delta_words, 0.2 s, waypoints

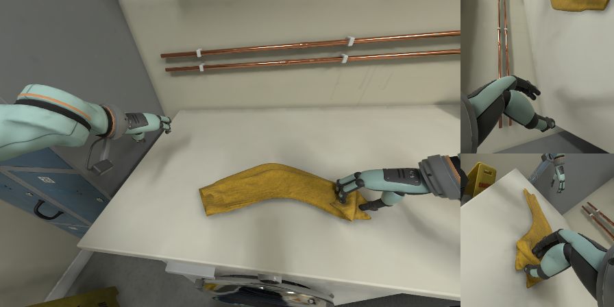R 235 315 170, -11 99 7, -84 -13 52, 24, tips 13 21 104, 18 58 105, 4 58 105. L -225 225 342, -31 76 57, -84 7 -54, 52, tips 13 -7 105, 18 -72 106, 3 -71 105. Base. Head 15 24. Camera 330, -6 67 74, 100 8 0

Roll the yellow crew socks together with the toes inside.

R left 2 down 2 away 2 tipleft 1 close 18t501509498i500494499m500496499 L right 0 open 1t500500500i500500500m500500500 B500500500 E500500
